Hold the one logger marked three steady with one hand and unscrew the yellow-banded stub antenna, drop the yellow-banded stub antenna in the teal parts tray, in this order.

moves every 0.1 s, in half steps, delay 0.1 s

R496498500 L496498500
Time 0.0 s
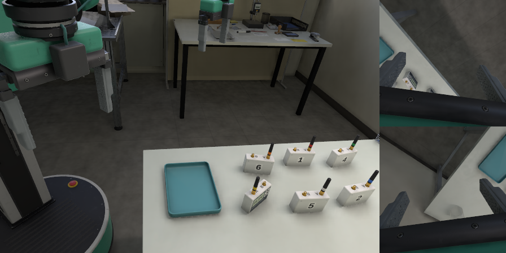C535 R459549324500600500559500581110e384521275 L520554442499600500559500580110e466492518

L497498501
R498498499 L498496504
R498498499 L499496506499502497500
L499496511
L501496518499504497500e493504510
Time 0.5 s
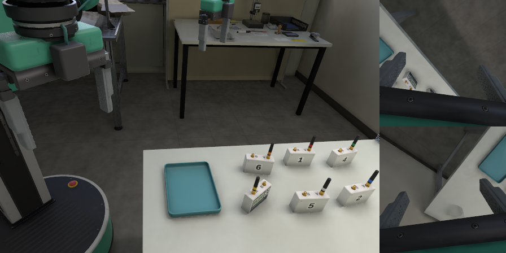C535 R459549324500600500559500581110e385521275 L520553443500600500560500580110e466492519

L503494523497504497500e490504513
L502496525497506497500e488508517
L503496528497508497500e489516519
L504498530498510495500e488520521
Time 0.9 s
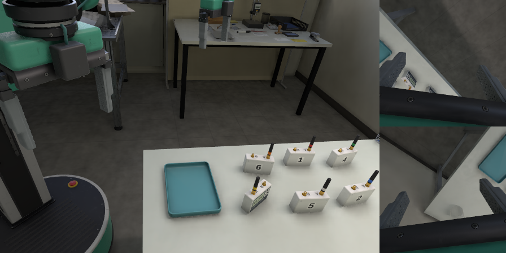C535 R459548324500600500559500581110e384521275 L521553447502600498562500578110e464494523

L504500530496510494500e487524525
L503502532496512494500e487526525
L504504530495514496500e488532525
L503506528495516496500e489536524
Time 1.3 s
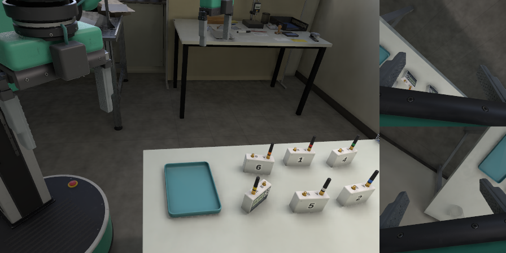C535 R459548324500600501559500581110e384521275 L522554453505600495568500573110e460500529

L503510523494518493500e489540524
L502512519494520493500
L500512513494522493500
L501514507495524491500e501550512
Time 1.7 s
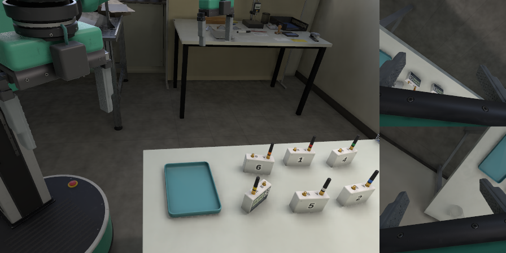C535 R459548324500600500559500581110e384521275 L524556458508599490577501564110e458509534

L503516499495526491500e505554509
L504516491495528491500e512560503
L504514482496530489500e516562499
L502512472497532488500e520562494
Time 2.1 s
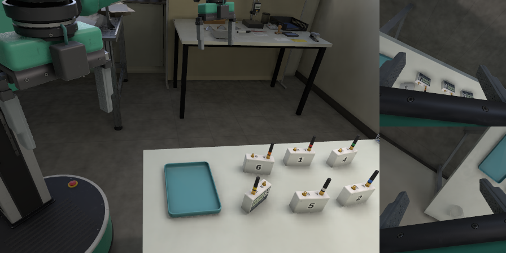C535 R459548324500600500559500581110e384521275 L525560458511598484588498548110e458520536

L503510464497534488500e528560486
L505506456497536488500e531558479
L505502450500536487500e537554473
Re501498503 L503496444500536485500e536546468
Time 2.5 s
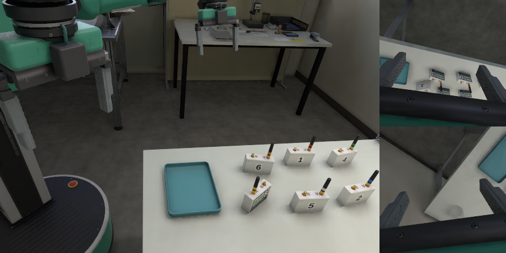C535 R459548324500600500559500581110e384521275 L527562451515596478596491525110e462530534

L502490442501538483500e540536465
L501484439502538481500e539530463
L500480436503538479500e541520459
L499476436503536479500e540512457
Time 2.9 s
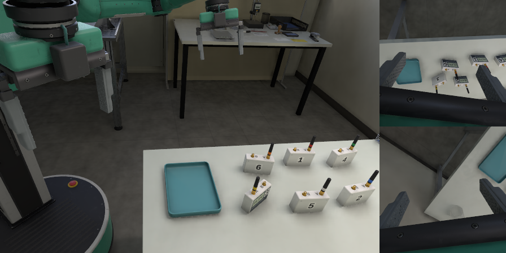C535 R459549324500600500559500581110e384521275 L528561439519595474598480498110e469538528

L498472437505534480500e540508457
L497470439505532480500e538498456
L498468442507532479500e534496459
L496466446507530479500e532492460
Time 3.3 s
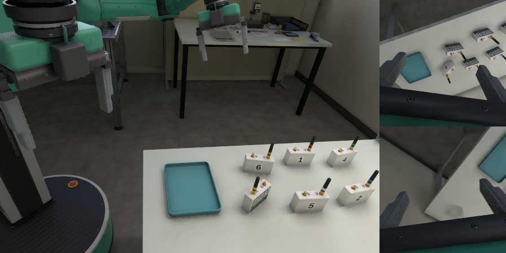C535 R459549324500600500559500581110e384522276 L528556426526592472590467473110e477539520

L494466451507526479500e527490466
L492466455506524481500e525486465
L492468459507522484500e522486471
L492470465507520485500e519484473
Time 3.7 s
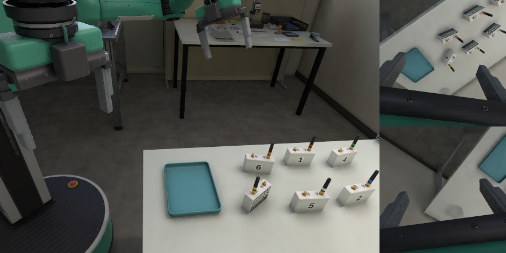C535 R459549324500600500559500581110e384521275 L528549415533590471577457454110e482537512

L492474470507516485500e517488473
L494474475506514487500e515490476
L494480480505512489500e513492482
L494484484503508493500e509494484
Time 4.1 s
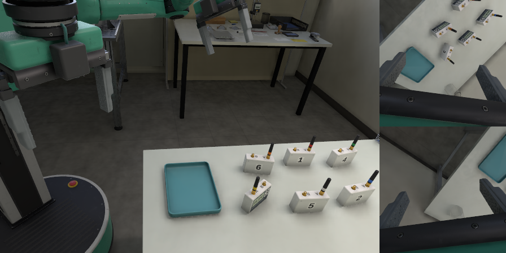C535 R459548324500600500559500581110e384521275 L527544409538588471566452442110e486534507

L496488489502504495500e504496491
L495492496501502498500e501494494
L496496498e502496496
Le503502499
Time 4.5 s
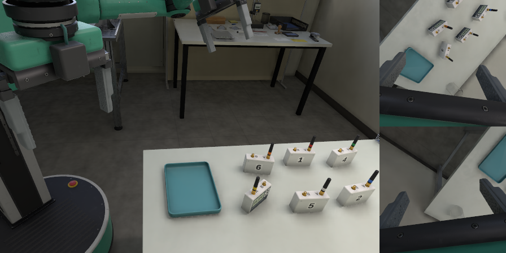C535 R459549324500600500559500581110e384521275 L526542406540587471562451439110e487532506

hold
hold
R496502498e504508502 L496500500e501504498
R496508498e504516502 L496508500e501512498
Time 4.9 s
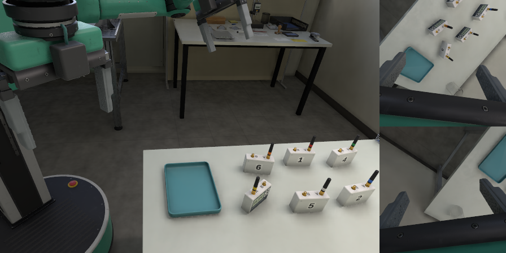C535 R459549324500600500559500581110e384521275 L527542406540587470562451439110e487532506

R497522501e502526501 L498522499e501524498
R497536501e502536501 L498534499e501534498
R498542499e502540501 L498540499e500538500
R496540498e500540500 L496538498e500538500
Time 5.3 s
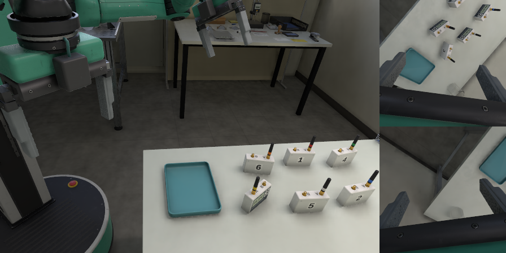C535 R459553324500600500559500581110e384525275 L527546406540587470562451439110e487536506

R496540500e502542501 L496538500e501542498
R496536500e502540501 L497536501e501542498
R497534501e502538501 L497534501e501538498
R498530499e501532503 L498530499e503534497
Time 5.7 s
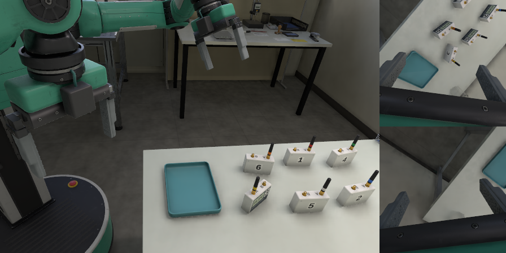C535 R459562324500600500559500581110e384534275 L526555406540587470562451439110e486544506

R497536501e501540503 L496536498e503540497
R496542498e502548501 L496542498e502546496
R498540499e502546501 L498538499e501544498
R498538499e502542501 L497536501e501542498
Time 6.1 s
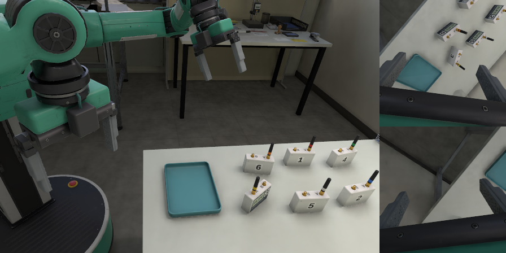C535 R459570324500600500559500581110e384542275 L526563406540587471562451439110e486553506

R497536501e502540501 L496536500e501540498
R496532500e502536501 L496530500e502536496
R496528500e502534501 L498528499e503534497
R496528500e499532502 L498528499e503534497
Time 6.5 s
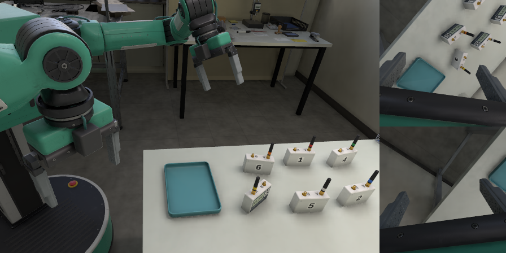C535 R459578324500600500559500581110e384550275 L526571406540587470562451439110e486560506

R498528499e503534503 L498526499e502536495
R498518499e503528503 L496516500e504530495
L496504498
hold
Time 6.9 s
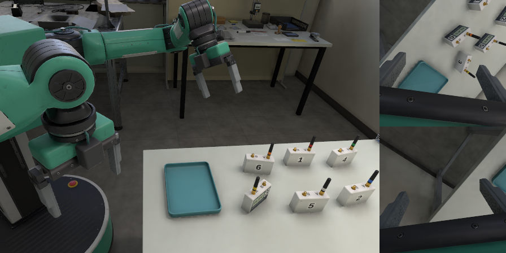C535 R459584324500600501559500581110e385556276 L527577406540587471562451439110e487567506

hold
hold
hold
R502502501503504499460e500500500 L500500496501502498460
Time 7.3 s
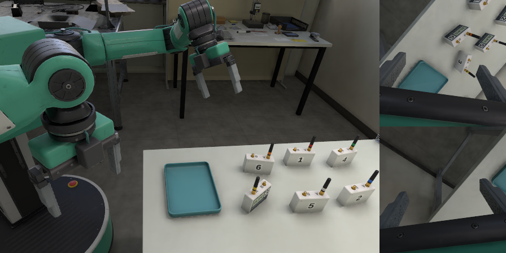C535 R459583324500600500559500581110e385556276 L526577406540587471562451439110e487567505

R508506502507508499460e503490503 L501498489503506499460
R522510506515516500469e499484502 L504500477509512500460
R536516508522524501500e504482506 L509500467513518500460
R548520511529530500500e510504507 L511500457515522500463
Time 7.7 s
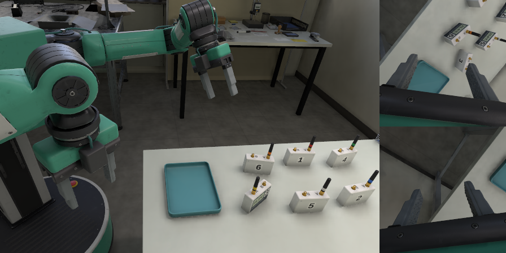C535 R462585325500600506564496577065e384554276 L527577404539588471559452435069e488567503

R552522511533534500500e516530507 L513502453515526500500
R554522512533536500500e518542508 L514500451517526501500
R556524512532538502500e521542512 L514500451517526501500
R556522512533538500500 L512500450515528500500
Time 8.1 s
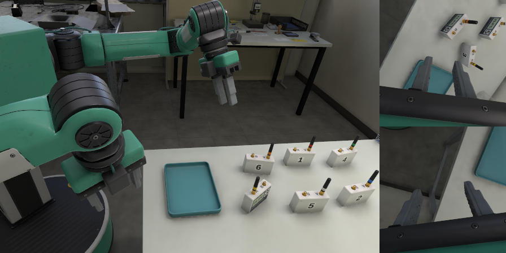C535 R473589327503596527580481557065e387558277 L530578395533591475546461420032e493566491

R556520512533536500500e517554512 L514500451515528500500
R556520512533536500500e518560515 L514500451514528502500
R559520511533536500500e521550516 L514500451514528502500
R559518510533538500500 L512500450513528501500
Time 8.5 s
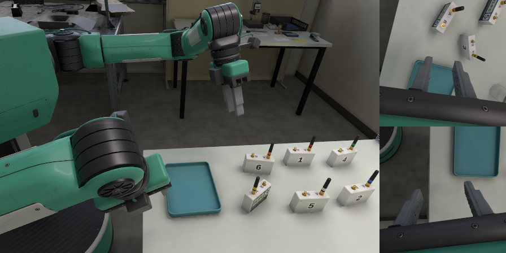C535 R485594330512587547592472528065e391568280 L534578384527594480529472409032e497564478

R557522511533538500500 L512500450514528502500
R558518509533538500500 L514498451514528502500
R558518509533536500500 L512500450512528503500
R560518508533536500500 L514502451512528503500
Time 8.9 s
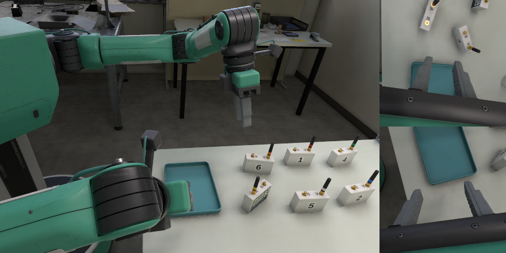C535 R498598332526574562595470496065e394576282 L537578374521597484510482402032e499562464

R560520508533536500500 L514500451512530503500
R558518507533538500500 L514498451511530505500
R558518507533538500500 L512498450509530504500
R558516507533536500500 L512500450509528504500
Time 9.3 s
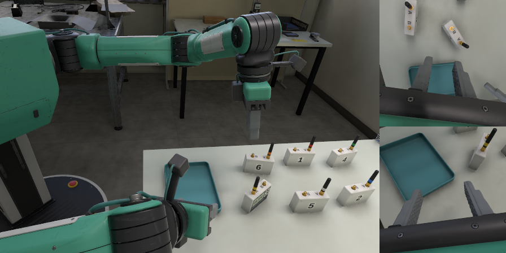C535 R511603333543559569590476464065e396585286 L540579364514598489489490401032e499559450

R556518508530534501500 L513502453509528504500
R550514512527532499500 L512502455509530504500e485478423
R544512518522528499500 L509506460508530506500
R538510522520524500500 L504514473508530506500
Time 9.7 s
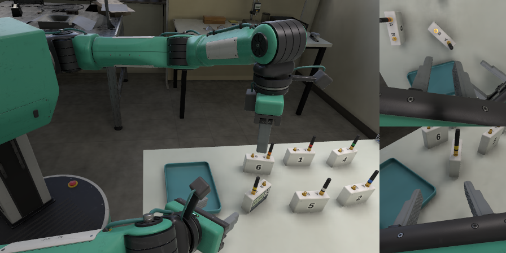C535 R524606335559544568579488439065e398593291 L544580354508599493469496405032e497556435

R534512527518520499500 L500526485508528506500
R529510524513516500500 L500528496506526505500
R523506522512514499500 L497526501505522504500
R514502513507510499500 L495516502503514503500
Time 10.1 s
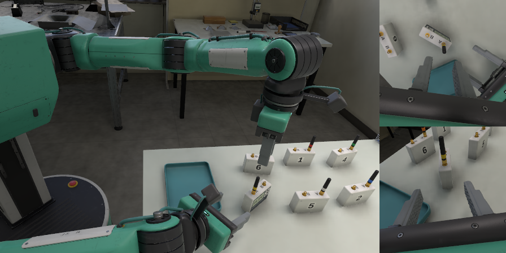C535 R531609340568535564569497428065e401597296 L545585350502600498450499413032e495555427

R506500507504506500500 L496508500
L496500500500502500500
hold
R497498501 L497498501
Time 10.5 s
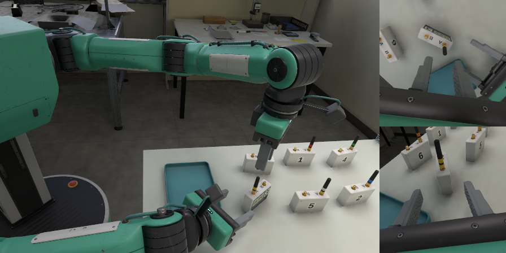C535 R534610341572533562565500424065e402598298 L544587350500600499445499417032e495557426

hold
hold
hold
R496496500 L494496499
R494494499 L493494501
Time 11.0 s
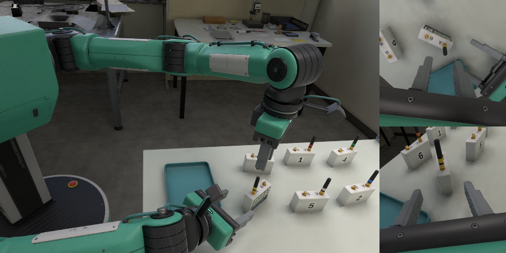C535 R534610342572533562565500424065e402598298 L545587350500600499444499417032e495557426

hold
hold
hold
R505500504 L496502498502504501500
R513502510 L496508498502506501500
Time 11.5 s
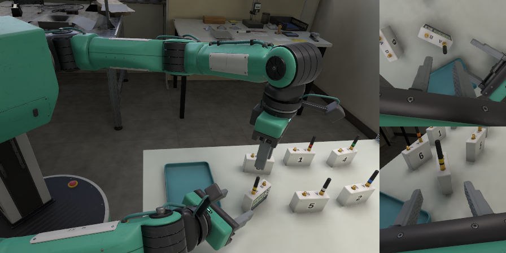C535 R534609341572533562565500424065e401598297 L544587350500600499445499417032e495557426

R528508521501498498500 L495516498503512499500
R538514528 L496522498501518498494
R539516535 L495526498501520498500
R534514531 L496524498503518499500
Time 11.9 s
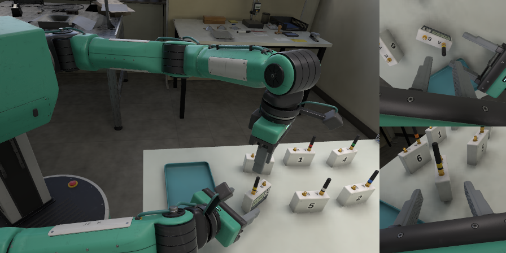C535 R539612345571532563566500425065e407598305 L544590349500600501438500422031e495558426

R520508523 L495516498503514499500
R509504513 L495508496500510500500
L496502498500504500500
hold
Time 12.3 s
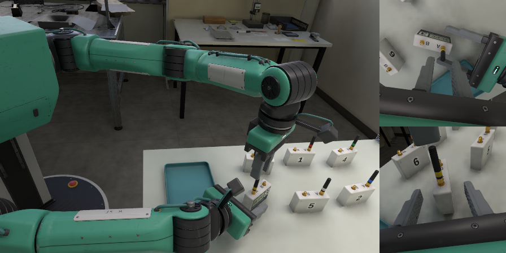C535 R545614350571532562566500425065e412596314 L544594349500600502430501429026e495560426

L497498501
hold
R496496498500500500460 L497500501
R496496498500500500460 L497504501
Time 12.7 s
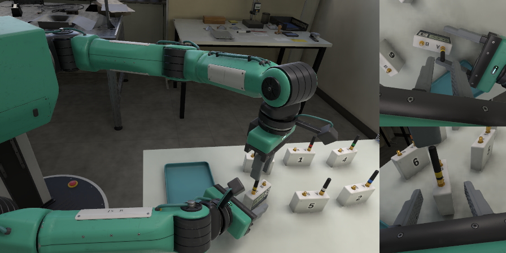C535 R545614350571532562566500425065e412596314 L544595349500600502429501429026e495560425

R496496500500500500460 L497512501500500500494
R497498501500500500463 L497526501
L497536501500502500500
R496498500 L497534501
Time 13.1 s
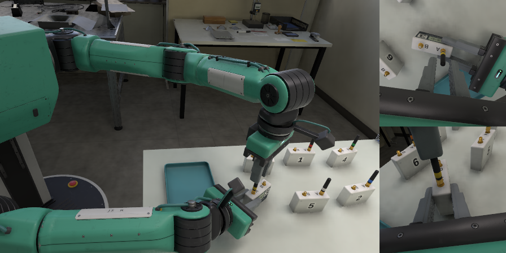C535 R545614350571532562566500425025e412596314 L544599349500600502429501429020e495562426

L497526501
L496512500
hold
L497498501
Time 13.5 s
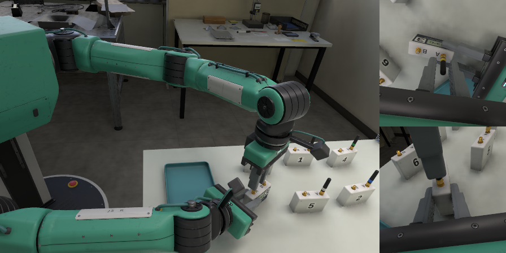C535 R545614350571532562566500425025e412596314 L544604349500600502429501430020e496565427

L497498501
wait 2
L496498500500478500480e497492497
L496498500500452500500
L497496501500422500500
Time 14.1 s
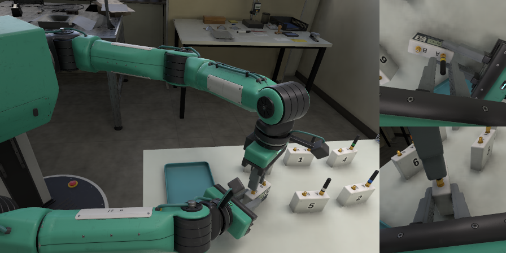C535 R545614350571532562566500425025e412596314 L544604349500600502437501423010e496565427

L498496499498400499500
L498496499501388498500
L497496501501386498500
Re505498504 L497496501501386498500e497502492
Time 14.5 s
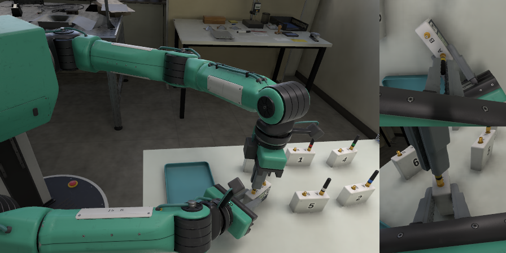C535 R545614350571532562566500425025e412596314 L544604349499600502503502400007e496566427

L497496501501386498500
L497496501501386498500
L497496501501386498500
L497496501501388498500e496500489
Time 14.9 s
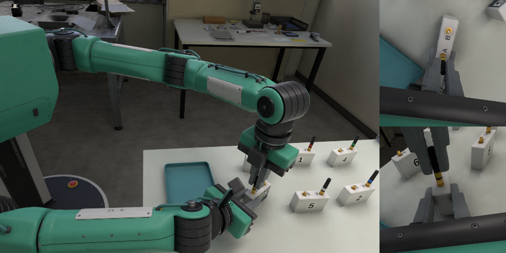C535 R545614351571532563566500425025e412596314 L544604349500600501575501434007e496567427

L497496501501388498500
L497496501501386498500
L497496503502386501500
L497496503502386501500e497502488
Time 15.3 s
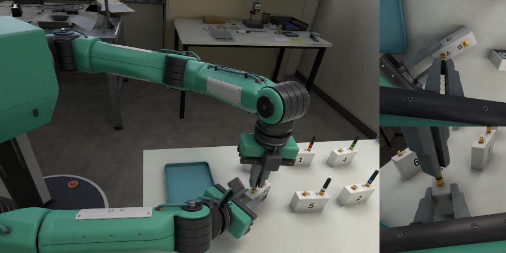C535 R545614351571532563566500425025e412596314 L544604349500600501600500509007e495568427

L497496503501386498500
L496496500501386498500
L496496500502388501500
L496496500500388500500e498502486
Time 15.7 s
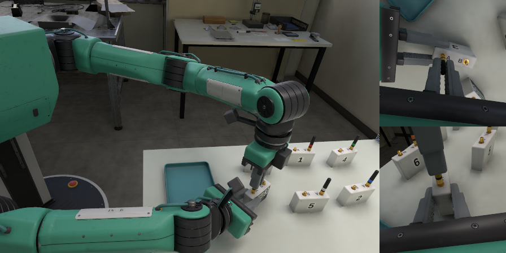C535 R545614351571532563566500425025e412596314 L544604349500600501561499579007e495569426

L495496502500386500500
L497494503500386500500
L496494500500386500500e498500486
L496494500500388500500
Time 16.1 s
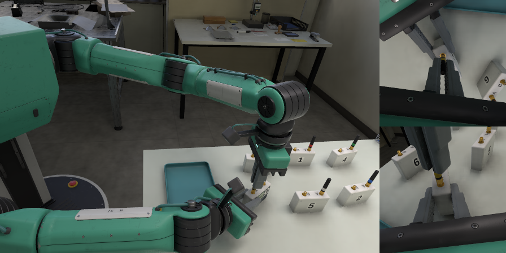C535 R545614350571532563566500425025e412596314 L544604349500600501484499599007e495571426

L495492502500388500500
L495492502500386500500
L496492500500386500500
L496492500501388498500e497500488
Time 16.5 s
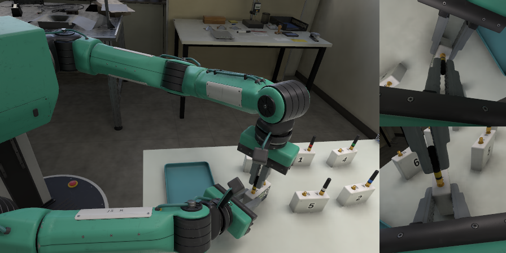C535 R545614350571532563566500425025e412596314 L544604349500600501417499556007e495572425

L496492500501390498500e497496492
L497490501500408500500
L497492501500434500500
L497492501500464500500
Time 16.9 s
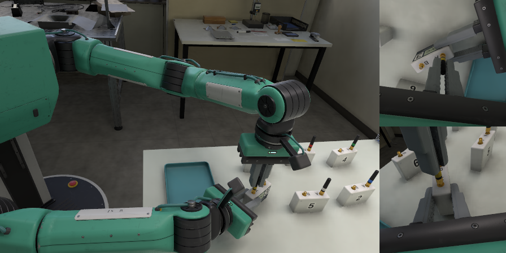C535 R545614350571532563566500425025e412596314 L544603349499600501401500488007e495573425

hold
hold
hold
L496498500500500500500
hold
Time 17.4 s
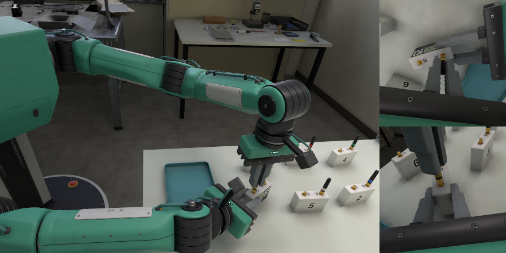C535 R545614350571532562566500425025e412596314 L544603349499600501402500478007e495573424

L497496501
hold
L497494501500500500514
L497494501501516498511
L496494500501540498500
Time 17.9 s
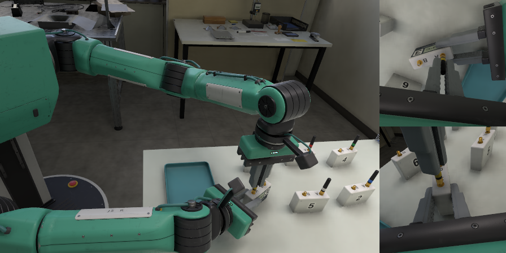C535 R545614350571532562566500425025e412596314 L544603349499600501402499478015e495573424

L496496500502570501500
L496496498502594501500
L498498499500608500500
L497500501500612500500e501488498
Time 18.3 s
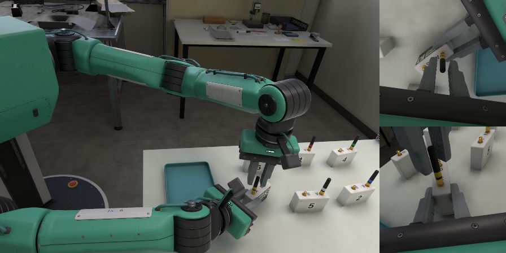C535 R545614350571532562566500425025e412596314 L544603349499600502401499514018e495572424

L497500501500612500500
L497498501500614500500
L496498500499614502500
L497498501502612501500
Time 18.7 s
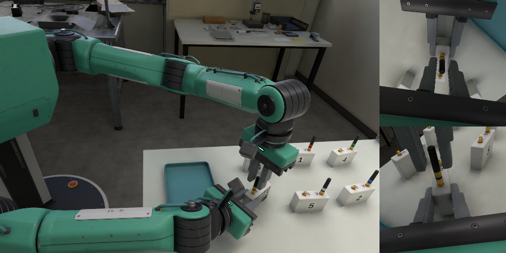C535 R545614350571532562566500425025e412596314 L544603349500600501450499587018e495571425

Re505498509 L497498501500612500500e498488495
L496498498500614500500
L497498501500614500500
L496500498502614501500
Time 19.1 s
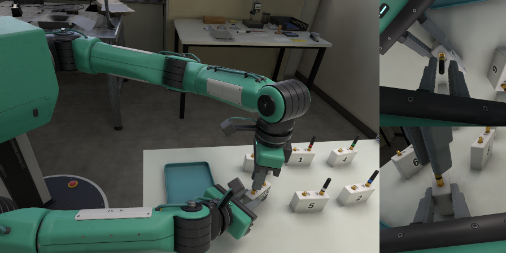C535 R545614350571532562566500425025e412596314 L544603349500600501529499596018e495569426

L496498500502612501500
Re503500508 L496498500500612500500e498490495
L497498501499612502500
L498498499500614500500
